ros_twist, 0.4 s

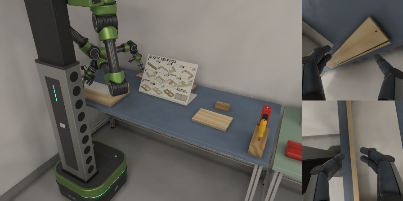R 132 61 120, 6 50 -86, 100 0 7, 36, tips 0 -27 146, 12 26 147, -12 26 146. L 669 -92 77, 2 -49 -87, 80 53 -28, 105, tips 0 62 145, 12 -60 146, -12 -60 147. Base. Camera -986 -1157 905, 74 44 -50, 51 -86 -1

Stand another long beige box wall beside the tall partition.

right_twist: {linear: {x: 0.000, y: 0.000, z: 0.000}, angular: {x: 0.00, y: 0.00, z: 0.00}}
right_gripper: {position: 0.036}
right_thumb: {thumb_x: 0.000, thumb_y: 0.000, thumb_z: 0.000}
right_index: {index_x: 0.000, index_y: 0.000, index_z: 0.000}
right_middle: {middle_x: 0.000, middle_y: 0.000, middle_z: 0.000}
left_twist: {linear: {x: 0.020, y: 0.044, z: -0.014}, angular: {x: 0.73, y: -0.22, z: -0.94}}
left_gripper: {position: 0.105}
left_thumb: {thumb_x: 0.000, thumb_y: 0.000, thumb_z: 0.000}
left_index: {index_x: 0.000, index_y: 0.000, index_z: 0.000}
left_middle: {middle_x: 0.000, middle_y: 0.000, middle_z: 0.000}
cmd_vel: {linear: {x: 0.000, y: 0.000}, angular: {z: 0.000}}
